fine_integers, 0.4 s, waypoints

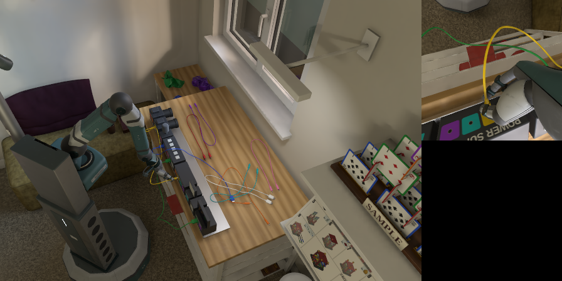R 292 -369 835, 9 -86 -50, 35 50 -79, 0, tips 15 34 123, 22 52 123, 6 43 63. Base. Camera -577 -974 2351, 61 27 -75, 44 -90 4
29208,-36900,83505,3888,24866,-14003,0,1485,3361,12271,2203,5173,12305,616,4342,6333,0,0,0

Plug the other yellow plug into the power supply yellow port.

29592,-37245,83498,3888,24868,-13997,0,1997,4165,12073,2086,4464,11992,613,4344,6323,7,0,5
